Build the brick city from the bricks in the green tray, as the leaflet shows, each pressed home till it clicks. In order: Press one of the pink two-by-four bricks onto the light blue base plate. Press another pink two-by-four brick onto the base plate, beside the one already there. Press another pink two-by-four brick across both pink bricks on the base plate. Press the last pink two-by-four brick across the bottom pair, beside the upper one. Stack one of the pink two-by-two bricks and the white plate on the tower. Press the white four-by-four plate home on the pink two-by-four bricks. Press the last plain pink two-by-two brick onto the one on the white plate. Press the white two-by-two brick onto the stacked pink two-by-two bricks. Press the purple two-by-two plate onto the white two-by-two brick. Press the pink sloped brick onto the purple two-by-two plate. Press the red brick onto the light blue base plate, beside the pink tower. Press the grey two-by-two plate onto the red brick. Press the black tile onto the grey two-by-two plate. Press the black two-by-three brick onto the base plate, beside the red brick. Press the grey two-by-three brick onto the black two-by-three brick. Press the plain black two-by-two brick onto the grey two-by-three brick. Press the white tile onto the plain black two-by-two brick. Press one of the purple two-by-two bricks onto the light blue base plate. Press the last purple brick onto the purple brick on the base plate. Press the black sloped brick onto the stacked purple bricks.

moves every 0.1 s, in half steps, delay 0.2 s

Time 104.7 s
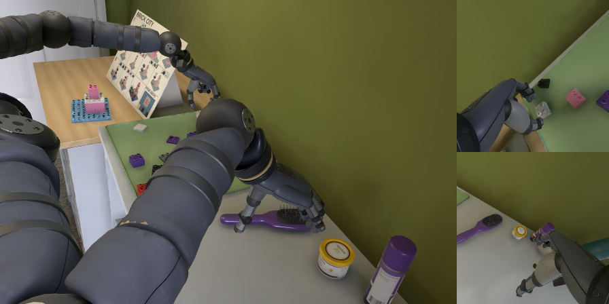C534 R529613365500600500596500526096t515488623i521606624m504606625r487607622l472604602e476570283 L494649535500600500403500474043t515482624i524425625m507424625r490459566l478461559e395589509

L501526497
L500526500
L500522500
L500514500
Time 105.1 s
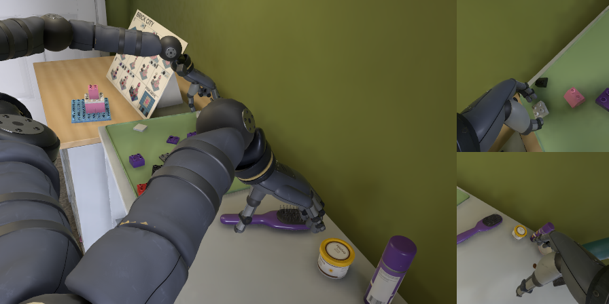C534 R529613365500600500596500526096t515488623i521606624m504606625r487607622l472604602e476570283 L495654534500600500403500475043t515482624i524425625m507424625r490459566l478461559e396592508

hold
L498502501
Lt500496500i500503500m500504500
Lt500495500i500504500m500505500
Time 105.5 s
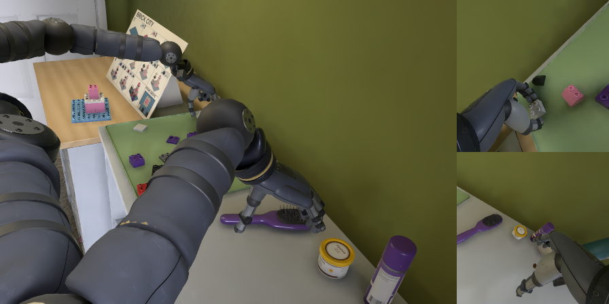C534 R529613365500600500596500526096t515488623i521606624m504606625r487607622l472604602e476570283 L495656534500600500403500475043t515482624i524425625m507424625r490459566l478461559e396593508

hold
Lt500496500i500504500m500505500
Lt500497500m500505500
Lt500497500i500503500
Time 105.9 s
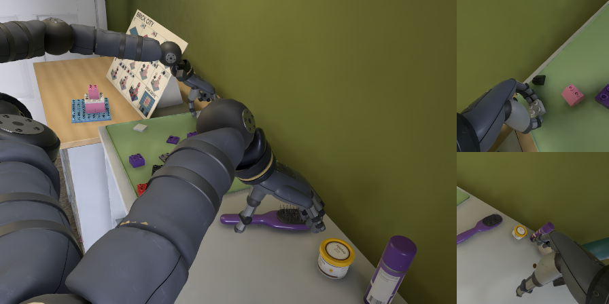C534 R529613365500600500596500526096t515488623i521606624m504606625r487607622l472604602e476570283 L495656534500600500403500475034t515478624i524428625m506429625r490459566l478461559e396593508

Lt500501500i500503500m499500500
Li500503500m500499500
Lt500499500i500499500m500501500
Lt501483496i499505499m500508497r500500498l501500499
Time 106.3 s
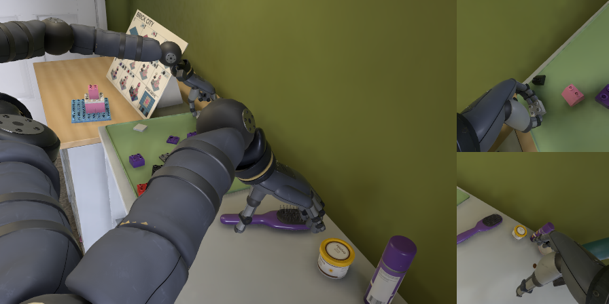C534 R529613365500600500596500526096t515488623i521606624m504606625r487607622l472604602e476570283 L495656534500600500403500475030t515477624i524432625m506432625r490459566l478461559e396593508

Lt503468490i498513496m499515494r500500497l501500497
Lt504460482i498520493m499520491
Lt504462483r500500497
Lt504462483i498521493m499521491r500500497l500500498
